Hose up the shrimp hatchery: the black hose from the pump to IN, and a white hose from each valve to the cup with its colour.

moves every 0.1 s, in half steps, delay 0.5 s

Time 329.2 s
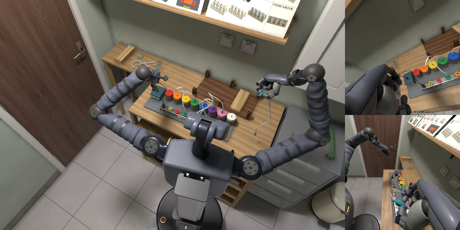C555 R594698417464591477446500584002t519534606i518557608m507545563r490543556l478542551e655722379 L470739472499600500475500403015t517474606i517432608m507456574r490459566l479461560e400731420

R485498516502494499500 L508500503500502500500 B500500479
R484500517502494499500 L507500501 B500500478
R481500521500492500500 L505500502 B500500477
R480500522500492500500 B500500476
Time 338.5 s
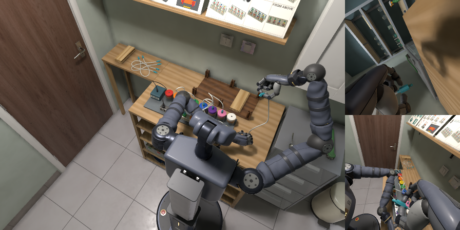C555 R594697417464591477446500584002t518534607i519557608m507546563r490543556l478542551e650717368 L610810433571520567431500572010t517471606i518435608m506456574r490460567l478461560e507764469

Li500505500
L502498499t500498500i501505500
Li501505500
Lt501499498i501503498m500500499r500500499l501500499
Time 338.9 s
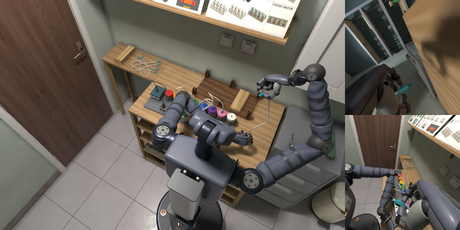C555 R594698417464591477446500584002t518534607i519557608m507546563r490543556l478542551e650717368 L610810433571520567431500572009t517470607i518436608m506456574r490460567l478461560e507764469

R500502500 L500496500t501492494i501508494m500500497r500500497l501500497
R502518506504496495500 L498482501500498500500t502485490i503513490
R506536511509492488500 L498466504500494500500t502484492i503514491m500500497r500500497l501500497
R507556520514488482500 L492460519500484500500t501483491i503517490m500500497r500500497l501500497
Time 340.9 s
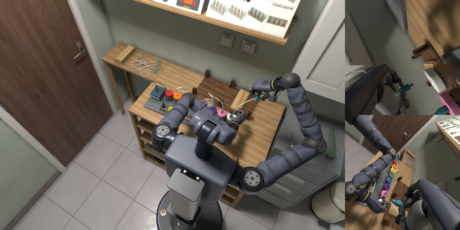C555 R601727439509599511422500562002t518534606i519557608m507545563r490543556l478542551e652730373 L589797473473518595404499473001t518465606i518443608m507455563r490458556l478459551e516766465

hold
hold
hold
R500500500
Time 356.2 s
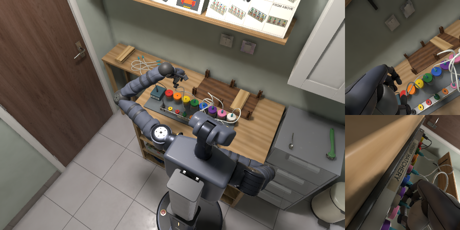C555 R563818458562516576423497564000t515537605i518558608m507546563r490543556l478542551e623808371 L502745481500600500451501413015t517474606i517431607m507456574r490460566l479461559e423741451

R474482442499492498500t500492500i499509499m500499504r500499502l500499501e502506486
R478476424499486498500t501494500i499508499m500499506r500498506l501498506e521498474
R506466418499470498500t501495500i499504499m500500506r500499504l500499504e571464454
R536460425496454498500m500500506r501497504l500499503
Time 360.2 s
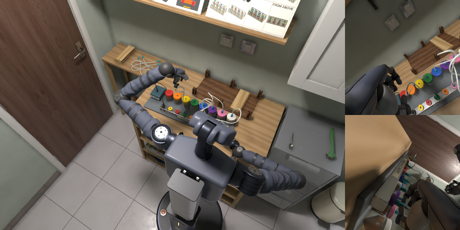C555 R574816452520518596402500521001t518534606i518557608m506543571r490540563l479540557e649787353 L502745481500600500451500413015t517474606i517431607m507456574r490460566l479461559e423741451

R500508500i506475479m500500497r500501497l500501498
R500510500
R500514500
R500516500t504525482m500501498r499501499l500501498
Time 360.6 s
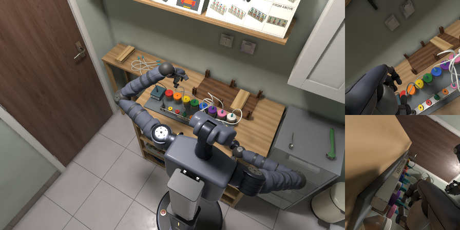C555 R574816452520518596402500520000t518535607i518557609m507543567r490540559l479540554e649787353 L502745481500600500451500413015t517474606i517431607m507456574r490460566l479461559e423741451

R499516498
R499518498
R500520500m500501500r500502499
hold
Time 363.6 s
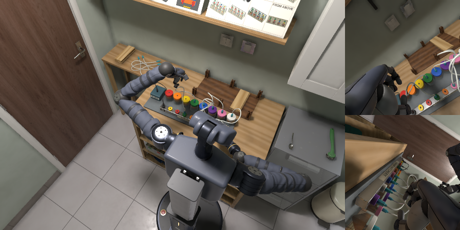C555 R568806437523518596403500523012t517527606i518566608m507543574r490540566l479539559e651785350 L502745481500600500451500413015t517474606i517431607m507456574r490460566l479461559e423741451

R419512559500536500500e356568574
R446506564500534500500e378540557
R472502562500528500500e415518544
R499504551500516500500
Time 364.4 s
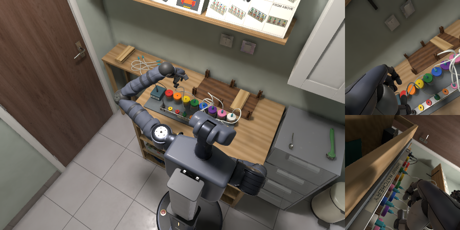C555 R541812450558518580419500559013t518527607i517567608m507543575r490540567l479539560e607814377 L502745481500600500451500413015t517474606i517431607m507456574r490460566l479461559e423741451

hold
R508506511t500501500i500499500
R520510523500498500500
R526512528
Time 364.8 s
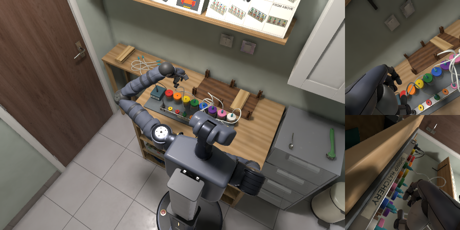C555 R543813456562518576423500563013t518527607i517567608m507543575r490540567l479539560e606813379 L502745481500600500451500413015t517474606i517431607m507456574r490460566l479461559e423741451

R523510527
R520508523
R517508520
R511506512
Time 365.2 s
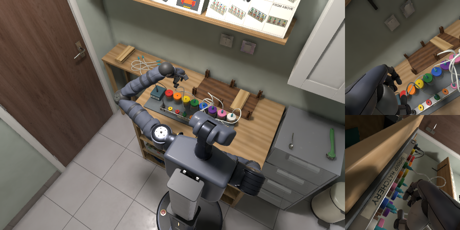C555 R544814457562518576422500563013t518527607i517567608m507543575r490540567l479539560e607813379 L502745481500600500451501413015t517474606i517431607m507456574r490460566l479461559e423741451

hold
hold
hold
R498498501t500504500i501495500
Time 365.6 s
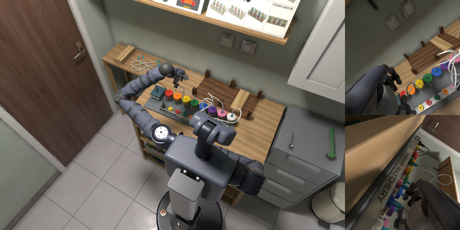C555 R549816463562517577422500563012t518528607i517566608m507543575r490540567l479539560e610811379 L502745481500600500451500413015t517474606i517431607m507456574r490460566l479461559e423741451

hold
Rt500504500i501495500
Ri501495500
Rt500502500i500495500
Rt500502500i500495500
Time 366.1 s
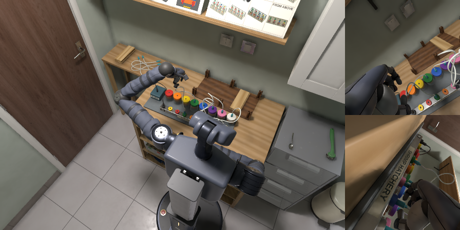C555 R549816464561518577422500562011t518528607i518565608m507543575r490540567l479539560e611811379 L502745481500600500451500413015t517474606i517431607m507456574r490460566l479461559e423741451

Rt500500499i500499499
Rt501510494i502489493m500500498r500500498l500500498
Rt502521488i504480486m500500497r500500497
Rt503527482i506475480m500500497r500500497l500500497
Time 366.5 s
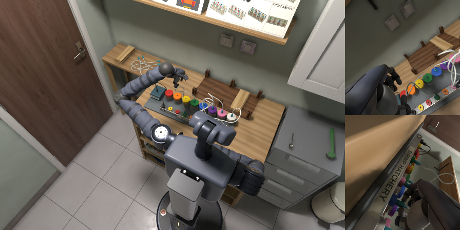C555 R549816464562518577422500563003t518532607i518558609m507543575r490540567l479539560e611811379 L502745481500600500451500413015t517474606i517431607m507456574r490460566l479461559e423741451

Rm500500497r500500497
Ri506475479m500500497r500500497l501500498
Rt503527481i506474479m500500497r500500497l501501498
R498504501m500500497r500500497l501501498
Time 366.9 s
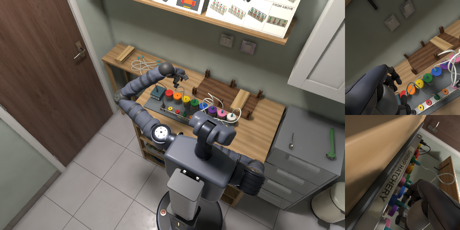C555 R549816464562518577422500563001t518534606i519557608m507543572r490540564l479540558e611811379 L502745481500600500451500413015t517474606i517431607m507456574r490460566l479461559e423741451

R498508501t504527480m500500497r500500497l500500498
R498512501m500500497l500500498
R498516501m500500497r500501498l500500498e503498500
R498516501
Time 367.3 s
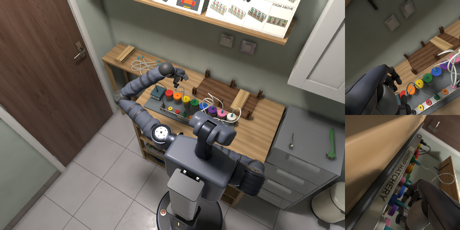C555 R549816464562518577422500563000t518535607i519557609m507544569r490540561l479540556e611811379 L502745481500600500451500413015t517474606i517431607m507456574r490460566l479461559e423741451

R500518500i507473477m500501498r499501498l500501498
R498520501
R498520501
R500520500r500502499
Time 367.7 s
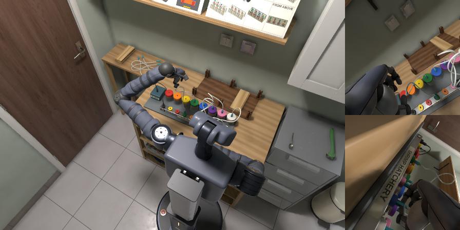C555 R549816464562517577422500563000t517535606i518557609m507544565r490540558l479540553e611811379 L502745481500600500451501413015t517474606i517431607m507456574r490460566l479461559e423741451

hold
hold
R498508501t506524484i506475481r500500501
R498500501500500500500t504512492i503488490m500499504r500500503l500499501
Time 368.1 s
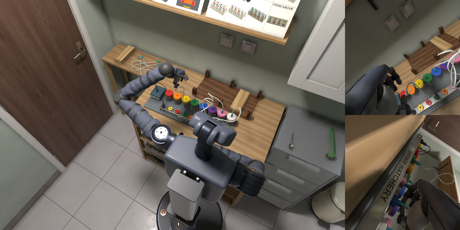C555 R549817464561517577422499563000t515536606i518557609m507545563r490542556l478541551e611811379 L502745481500600500451501413015t517474606i517431607m507456574r490460566l479461559e423741451

Rt503497499i500504497m500500506r500498508l501499505
R500500500t502491500i499511499m500498508r500499506l501498508
Rt501489501i498512500m500500503r500499503
R498498497i499508501m499500505r500500502
R489500486500498500500t500498500r500500502
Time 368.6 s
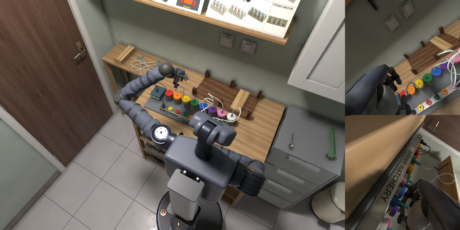C555 R549817464561518577422499563000t515536606i518557609m507544564r490542557l478541551e611811379 L502745481500600500451501413015t517474606i517431607m507456574r490460566l479461559e423741451

R480500467498498504500t500501500i500502500m500500503r500500502
R479498443490492513500
R484496426480486520500i500499500r500499501e527504469
R500494424471478527500e555488466
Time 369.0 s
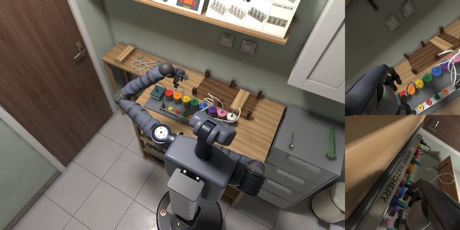C555 R549817463561517577422499562016t517524606i517568608m506543573r490541564l479539559e611811379 L502745481500600500451501413015t517474606i517431607m507456574r490460566l479461559e423741451

R516494428463472533500e578474464
R526492435458468534500e595454466
R532490443454468532500
R537490447452470529500
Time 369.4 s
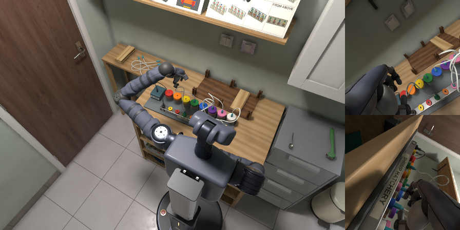C555 R545817451552531579417496556015t517526606i517569608m506543574r490540566l479539559e613813374 L502745481501600500451500413015t517474606i517431607m507456574r490460566l479461559e423741451

R542488446448472524500
R546482445443478518500
R550476447439488509500
R551472451438504497500
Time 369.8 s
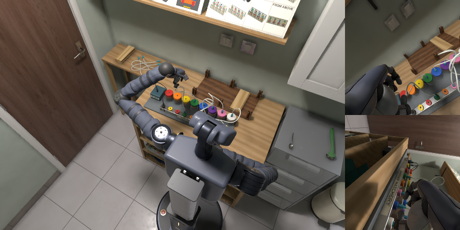C555 R548817439527561575409491540015t517526606i517568608m506543574r490540566l479539559e631804367 L502745481500600500451500413015t517474606i517431607m507456574r490460566l479461559e423741451

R549470455441516485500e520418540
R543470465447528477500
R541468471452538473500
R546464478459544476500
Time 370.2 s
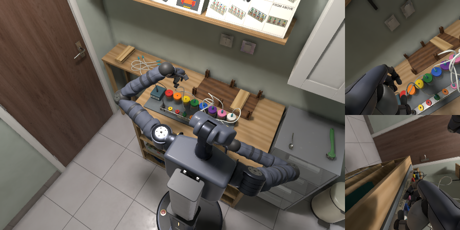C555 R558814424508590543405495530015t517526606i517568608m506543574r490540566l479539559e648783365 L502745481500600500451501413015t517474606i517431607m507456574r490460566l479461559e423741451

R555456480464550479500
R571444481472558486500
R584432482479562496500
R592424483490562503500
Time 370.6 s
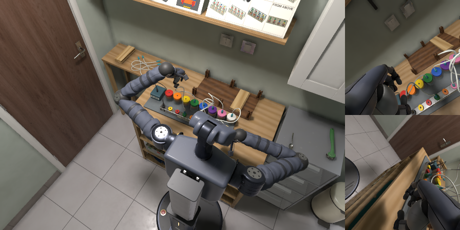C555 R567809416525596508412519544015t517526606i517568608m506543574r490540566l479539559e650769374 L502745481500600500451500413015t517474606i517431607m507456574r490460566l479461559e423741451

R598420483496562505500
R598420483503562508500
R596420485507560510500
R598420486510556507500e518460391
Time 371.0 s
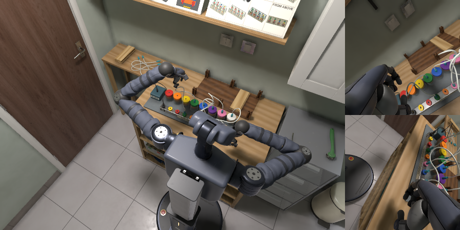C555 R584796410529592474441538571015t517526606i517568608m506543574r490540566l479539559e653759372 L502745481500600500451500413015t517474606i517431607m507456574r490460566l479461559e423741451

R598420486514554505500
R598418486520554503500
R596420487520552500500
R593422487520550497500
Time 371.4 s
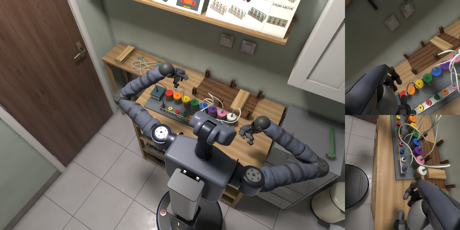C555 R601781407512594469471533590015t517526606i517568608m506543574r490540566l479539559e661750350 L502745481500600500451500413015t517474606i517431607m507456574r490460566l479461559e423741451

R590426489522548496500
R580434490521544494500
R568442491517536492500
R552456493512528493500
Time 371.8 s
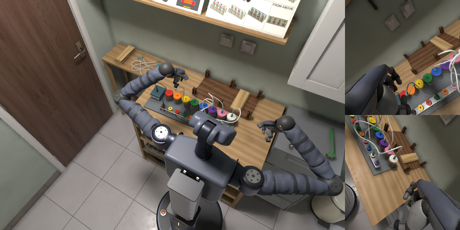C555 R624762404497598481513519597015t517526606i517568608m506543574r490540566l479539559e661744329 L502745481500600500451500413015t517474606i517431607m507456574r490460566l479461559e423741451

R538468497510520493500
R522482499505512496500
hold
hold
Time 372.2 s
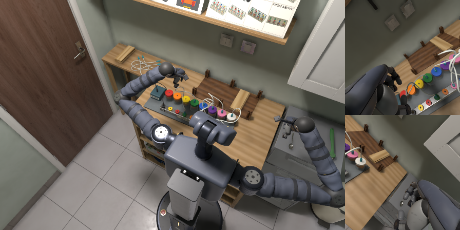C555 R638749402497600495540505592015t517526606i517568608m506543574r490540566l479539559e660742320 L502745481500600500451500413015t517474606i517431607m507456574r490460566l479461559e423741451

hold
hold
hold
B500500496
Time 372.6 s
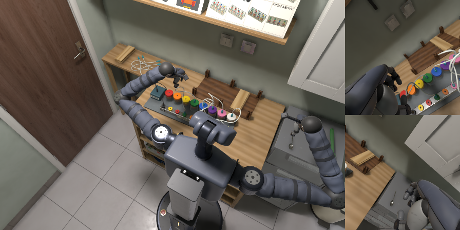C555 R644745402499600500549500587015t517526606i517568608m506543574r490540566l479539559e660741319 L502745481500600500451500413015t517474606i517431607m507456574r490460566l479461559e423741451

B500500490
B500500483
B500500476
B500500468
R500500497 B500500462
L503500500 B500500456
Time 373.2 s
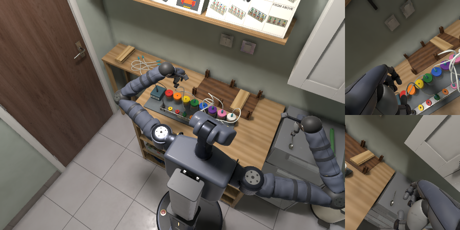C555 R644745401500600500549500587015t517526606i517568608m506543574r490540566l479539559e659741318 L503745481500600500451500413015t517474606i517431607m507456574r490460566l479461559e424741452

B500500450
R501500499 B500500444
B500500439
B500500434
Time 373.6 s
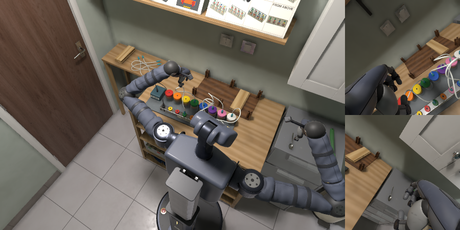C555 R648745390500600500557500582015t517526606i517568608m506543574r490540566l479539559e656741306 L515745482500600500443500418015t517474606i517431607m507456574r490460566l479461559e434741460

B500500430
B500500426
L501500498 B500500423
R499500497 B500500419
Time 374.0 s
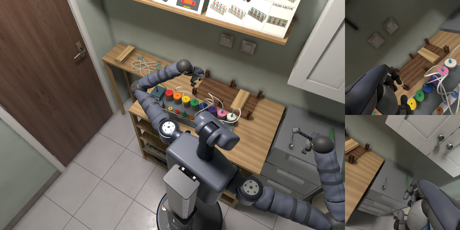C555 R653745372500600500568500574015t517526606i517568608m506543574r490540566l479539559e647741285 L534745482500600500432500427015t517474606i517431607m507456574r490460566l479461559e453741473

B500500417
B500500415
B500500414
B500500413
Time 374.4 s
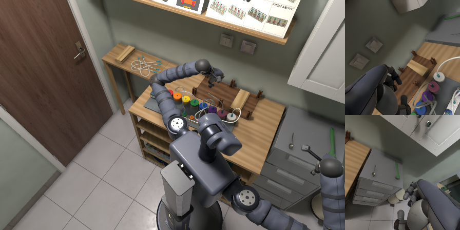C555 R654745340500600500583500555015t517526606i517568608m506543574r490540566l479539559e630741259 L565745475500600500417500445015t517474606i517431607m507456574r490460566l479461559e481741485

B500500414
B500500414
B500500415
B500500417
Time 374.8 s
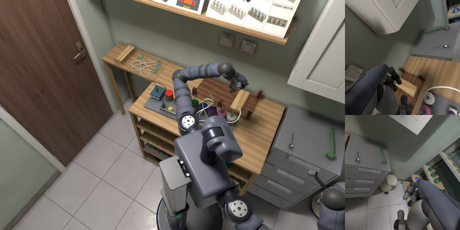C555 R647745307500600500594500533015t517526606i517568608m506543574r490540566l479539559e604741235 L595745460500600500405500467015t517474606i517431607m507456574r490460566l479461559e516741491

B500500420
B500500422
B500500425
B500500430
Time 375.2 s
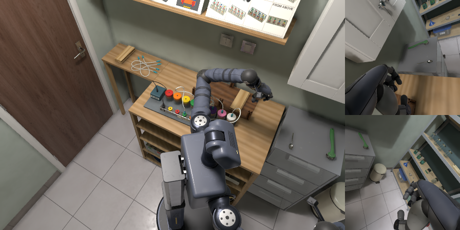C555 R632745276500600500600500508015t517526606i517568608m506543574r490540566l479539559e572741218 L621745438500600500400500492015t517474606i517431607m507456574r490460566l479461559e552741488

B500500435
B500500440
R501498502 B500500445
L499498503 B500500450
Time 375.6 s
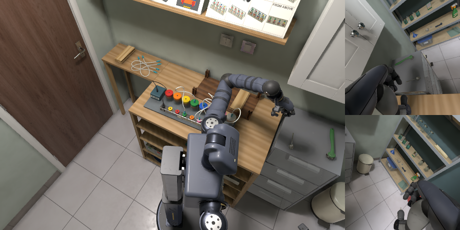C555 R612745253500600500599500485015t517526606i517568608m506543574r490540566l479539559e540741210 L638745413500600500401500516015t517474606i517431607m507456574r490460566l479461559e583741477

R501500502 B500500456
B500500463
R501500502 B500500470
B500500476
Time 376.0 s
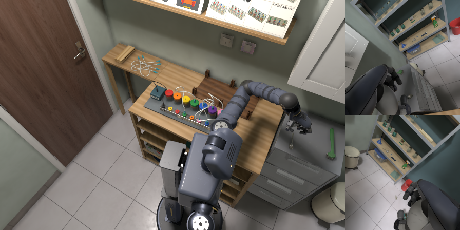C555 R595745239500600500595500469015t517526606i517568608m506543574r490540566l479539559e514741209 L647745393500600500405500531015t517474606i517431607m507456574r490460566l479461559e605741464

B500500483
R503500500 L500502503 B500500491
B499500497
R501500502 L500500503 B494500500
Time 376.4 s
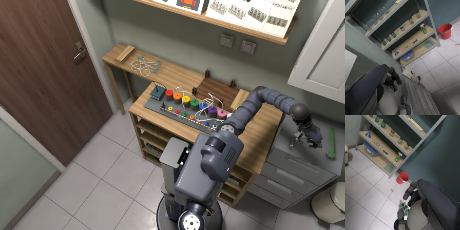C555 R580745230500600500590500456015t517526606i517568608m506543574r490540566l479539559e499741210 L652745376500600500410500544015t517474606i517431607m507456574r490460566l479461559e618741453

B486500501
B477500501
B468500500
B461500500
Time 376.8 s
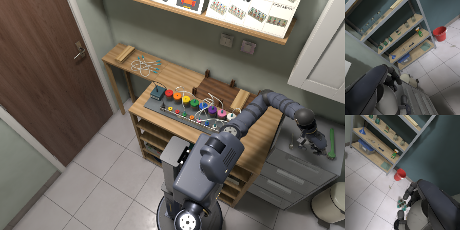C555 R576745228500600500588500453015t517526606i517568608m506543574r490540566l479539559e494741211 L652745372500600500412500547015t517474606i517431607m507456574r490460566l479461559e621741450

B454500501
B448500501
B442500500
B437500500
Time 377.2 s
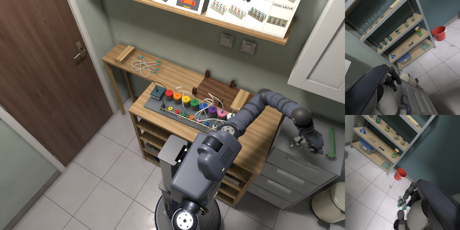C555 R569745233499600501588501453015t517526606i517568608m506543574r490540566l479539559e486741215 L645745376500600500412500547015t517474606i517431607m507456574r490460566l479461559e613741455

B433500501
B430500501
B428500501
B428500500
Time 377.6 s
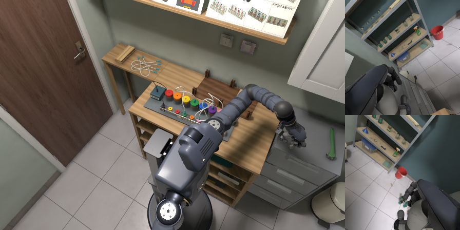C555 R550745243500600500588501453015t517526606i517568608m506543574r490540566l479539559e467741225 L626745386500600500412500547015t517474606i517431607m507456574r490460566l479461559e593741465

B429500500
B430500500
B432500501
B435500501
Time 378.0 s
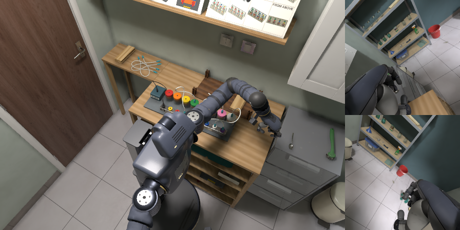C555 R527745255500600500589500454015t517526606i517568608m506543574r490540566l479539559e442741239 L602745399500600500412500547015t517474606i517431607m507456574r490460566l479461559e567741479

B440500501
B445500500
B452500500
B459500500
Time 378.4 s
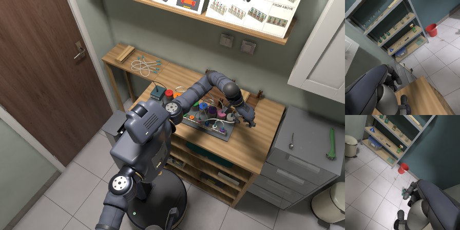C555 R500745269500600500589500454015t517526606i517568608m506543574r490540566l479539559e415741253 L576745413500600500411501547015t517474606i517431607m507456574r490460566l479461559e541741493

B466500501
B473500500
B482500500
B491500500
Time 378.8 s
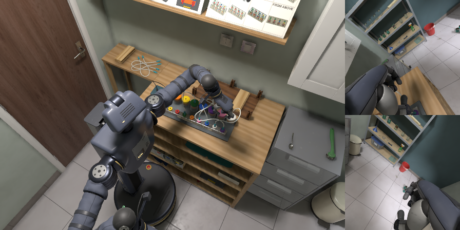C555 R478745281500600500589500454015t517526606i517568608m506543574r490540566l479539559e394741264 L553745425501600500411501546015t517474606i517431607m507456574r490460566l479461559e519741504

B498500504
B500500512
B501500524
B500500536
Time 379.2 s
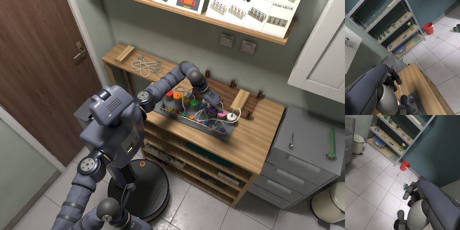C555 R466745287500600500589500454015t517526606i517568608m506543574r490540566l479539559e384741269 L541745431501600500411501546015t517474606i517431607m507456574r490460566l479461559e509741510

R499498506 L497498507 B500500547
R500498504 L499500506 B500500557
B500500565
R503500501 B500500572
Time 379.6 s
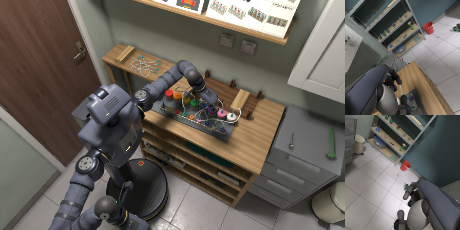C555 R470745289500600501590500457015t517526606i517568608m506543574r490540566l479539559e388741269 L540745436500600500410500543015t517474606i517431607m507456574r490460566l479461559e505741513

B500500576
B500500579
L497500503 B500500579
R500500500 B500500578
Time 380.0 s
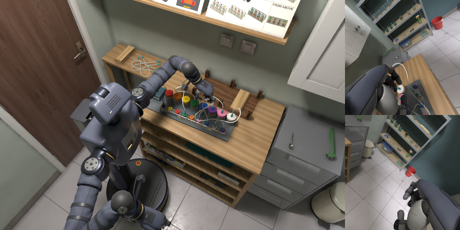C555 R488745301500600500596500472015t517526606i517568608m506543574r490540566l479539559e411741267 L533745457500600500404500528015t517474606i517431607m507456574r490460566l479461559e486741527

B500500575
R500500500 B500500570
L500498498 B500500563
B500500554
